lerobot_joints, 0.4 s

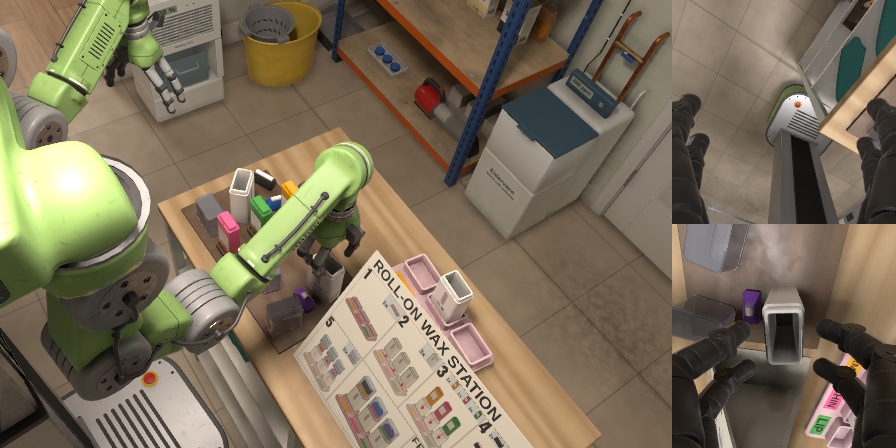R joints -4 -14 60 72 106 164 105, 471 -171 144, 0 0 -100, 100 8 0, 51, tips 18 -33 147, 18 33 147, -18 33 146, -18 -33 147. L joints 26 -39 96 59 114 155 -157, 393 348 195, 0 0 -100, 42 -91 0, 126, tips 18 74 147, 18 -74 147, -18 -74 147, -18 74 147. Torso joints 813. Base. Camera 14 -590 1133, 42 38 -82, 77 -63 10
{"right_j1.pos": -3.8, "right_j2.pos": -14.4, "right_j3.pos": 60.2, "right_j4.pos": 72.2, "right_j5.pos": 105.8, "right_j6.pos": 163.9, "right_j7.pos": 105.1, "right_grip.pos": 40, "right_thumb_x.pos": 18.5, "right_thumb_y.pos": -33.4, "right_thumb_z.pos": 146.5, "right_index_x.pos": 18.4, "right_index_y.pos": 33.4, "right_index_z.pos": 147.0, "right_middle_x.pos": -18.4, "right_middle_y.pos": 33.1, "right_middle_z.pos": 146.3, "right_ring_x.pos": -18.4, "right_ring_y.pos": -33.1, "right_ring_z.pos": 146.8, "left_j1.pos": 25.7, "left_j2.pos": -39.4, "left_j3.pos": 96.3, "left_j4.pos": 58.8, "left_j5.pos": 113.5, "left_j6.pos": 155.4, "left_j7.pos": -157.1, "left_grip.pos": 100, "left_thumb_x.pos": 18.4, "left_thumb_y.pos": 74.0, "left_thumb_z.pos": 146.6, "left_index_x.pos": 18.4, "left_index_y.pos": -74.1, "left_index_z.pos": 146.5, "left_middle_x.pos": -18.4, "left_middle_y.pos": -74.1, "left_middle_z.pos": 146.5, "left_ring_x.pos": -18.4, "left_ring_y.pos": 74.1, "left_ring_z.pos": 146.5, "t1.pos": 812.5, "forward.pos": 0.0, "left.pos": 0.0, "turn_left.pos": 0.0}

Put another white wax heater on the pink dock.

{"right_j1.pos": -3.6, "right_j2.pos": -12.9, "right_j3.pos": 54.1, "right_j4.pos": 74.6, "right_j5.pos": 112.8, "right_j6.pos": 156.2, "right_j7.pos": 112.0, "right_grip.pos": 40, "right_thumb_x.pos": 18.4, "right_thumb_y.pos": -33.1, "right_thumb_z.pos": 147.1, "right_index_x.pos": 18.4, "right_index_y.pos": 33.5, "right_index_z.pos": 147.1, "right_middle_x.pos": -18.4, "right_middle_y.pos": 33.7, "right_middle_z.pos": 147.1, "right_ring_x.pos": -18.4, "right_ring_y.pos": -33.4, "right_ring_z.pos": 146.9, "left_j1.pos": 25.7, "left_j2.pos": -39.4, "left_j3.pos": 96.3, "left_j4.pos": 58.9, "left_j5.pos": 113.2, "left_j6.pos": 155.8, "left_j7.pos": -157.4, "left_grip.pos": 100, "left_thumb_x.pos": 18.4, "left_thumb_y.pos": 74.0, "left_thumb_z.pos": 146.6, "left_index_x.pos": 18.4, "left_index_y.pos": -74.1, "left_index_z.pos": 146.5, "left_middle_x.pos": -18.4, "left_middle_y.pos": -74.1, "left_middle_z.pos": 146.5, "left_ring_x.pos": -18.4, "left_ring_y.pos": 74.1, "left_ring_z.pos": 146.5, "t1.pos": 811.7, "forward.pos": -0.1, "left.pos": -0.1, "turn_left.pos": 0.0}
